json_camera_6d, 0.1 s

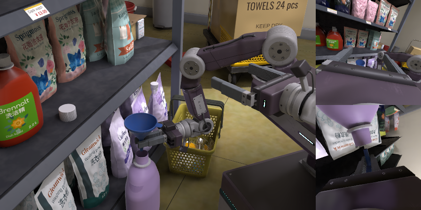R -65 132 1268, -90 22 -38, 44 47 -77, 17. L 179 -67 822, -58 -36 73, 81 -31 50, 110. Camera 1154, 0 -85 -52
{"right": {"position": [-0.065, 0.132, 1.268], "rotation": [-0.005, 0.856, 0.517, 0.440, 0.466, -0.767], "gripper": 0.017}, "left": {"position": [0.179, -0.067, 0.822], "rotation": [-0.049, -0.879, -0.474, 0.811, -0.312, 0.496], "gripper": 0.110}}

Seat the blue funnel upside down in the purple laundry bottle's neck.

{"right": {"position": [-0.064, 0.150, 1.280], "rotation": [0.000, 0.854, 0.520, 0.437, 0.468, -0.768], "gripper": 0.001}, "left": {"position": [0.179, -0.067, 0.822], "rotation": [-0.047, -0.879, -0.474, 0.811, -0.311, 0.496], "gripper": 0.110}}
